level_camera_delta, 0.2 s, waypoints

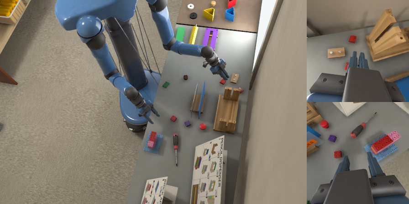R -203 1655 710, 52 73 -44, -64 0 -77, 50. L 262 1663 977, 54 73 -42, -62 0 -79, 9. Base. Camera 1779, -11 89 44, 99 13 0

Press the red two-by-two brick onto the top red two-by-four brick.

R539524522500499500500 L500500500500500500501 B500500500
